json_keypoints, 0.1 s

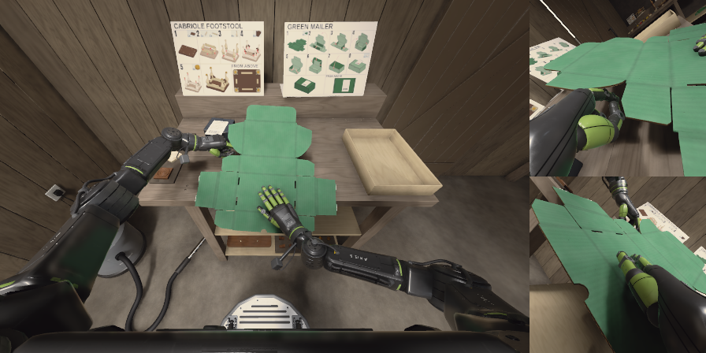R 432 -35 806, 56 18 -81, 67 48 57, 32, tips 56 104 74, 26 145 95, 4 157 97, -18 148 93, -40 123 85. L 648 149 903, 16 -39 -90, -33 84 -43, 0, tips 33 -78 94, 28 -110 122, 5 -40 64, -10 -37 59, -22 -38 54. Base. Head 0 49. Camera 100 0 1408, 66 0 -75, 0 -100 0
{"right": {"points": [365.4, -57.0, 903.0, 415.0, -47.8, 791.0, 450.0, -22.8, 820.7], "thumb": [56.0, 103.7, 74.2], "index": [26.3, 144.6, 95.3], "middle": [4.1, 157.4, 97.1], "ring": [-18.1, 148.5, 92.9], "little": [-39.8, 123.3, 85.1]}, "left": {"points": [629.1, 196.3, 1011.5, 645.2, 157.4, 898.7, 651.7, 140.5, 907.2], "thumb": [32.6, -78.1, 94.5], "index": [28.3, -109.8, 121.7], "middle": [5.4, -40.2, 63.9], "ring": [-9.6, -37.3, 58.5], "little": [-21.8, -37.6, 54.4]}, "base": [0.0, 0.0, 0.000], "head": [-0.001, 0.851]}

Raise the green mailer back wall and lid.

{"right": {"points": [375.0, -57.0, 909.4, 409.4, -48.2, 792.2, 445.2, -24.9, 814.4], "thumb": [55.5, 103.8, 74.8], "index": [26.9, 142.2, 98.3], "middle": [5.2, 154.2, 100.5], "ring": [-18.0, 143.9, 97.5], "little": [-39.8, 121.8, 86.7]}, "left": {"points": [623.9, 195.5, 1017.7, 639.0, 156.3, 904.8, 645.0, 139.3, 913.3], "thumb": [33.0, -78.6, 93.9], "index": [28.6, -110.4, 121.4], "middle": [5.4, -40.2, 64.3], "ring": [-9.7, -37.3, 58.3], "little": [-21.5, -37.2, 55.0]}, "base": [0.0, 0.2, 0.000], "head": [0.000, 0.848]}
